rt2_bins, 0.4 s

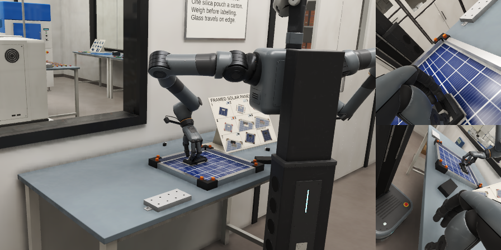R 297 -294 75, 0 0 -100, -9 100 0, 39, tips 17 19 124, 26 75 125, 6 74 125, -13 40 66. L 293 330 46, 1 0 -100, 92 39 1, 26, tips 17 -26 123, 25 -67 124, 6 -70 125, -14 -43 56. Base. Camera -1377 763 620, 94 -23 -24, -23 -97 4

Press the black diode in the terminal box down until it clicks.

0 128 128 128 128 128 128 151 128 128 128 128 128 128 128 128 128 128 128 128 115 121 138 138 133 128 169 128 129 128 128 126 128 128 128 128 128 130 134 128 128 128
